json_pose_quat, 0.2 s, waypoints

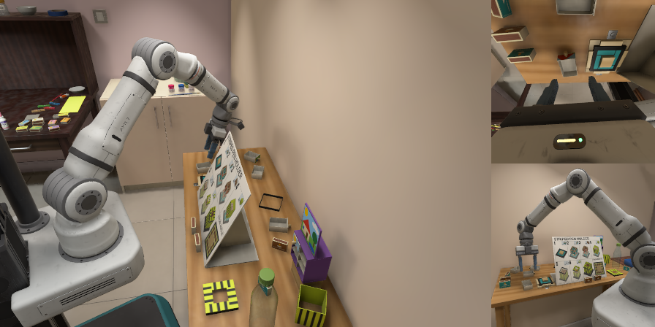R 544 247 99, -34 10 -94, -29 -96 0, 60. Base. Camera 90 -715 734, 46 70 -55, 84 -54 3
{"arm": {"position": [0.544, 0.247, 0.099], "rotation": [0.026, -0.973, 0.142, 0.178], "gripper": 0.060}, "base": [0.000, 0.000, 0.000]}

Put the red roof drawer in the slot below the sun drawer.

{"arm": {"position": [0.553, 0.258, 0.077], "rotation": [0.022, -0.978, 0.116, 0.172]}}
